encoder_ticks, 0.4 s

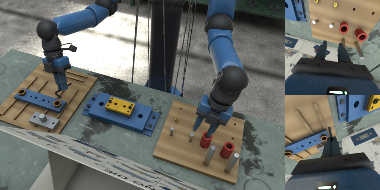R joints 22 4 100 18 -90 -6, 511 -316 101, 35 20 -92, 19 94 28, 5. L joints 6 27 78 10 -100 -12, 615 236 141, 10 -16 -98, 15 98 -15, 37. Torso joints 825. Base. Camera 1112 138 842, -64 -14 -75, -22 98 1
2301,2099,3190,2256,1027,1982,5,2120,2357,2935,2164,910,1908,37,825,0,0,2048

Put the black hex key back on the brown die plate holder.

2367,2165,3095,2233,1081,2245,0,2118,2485,2725,2060,940,1920,37,825,0,0,2048
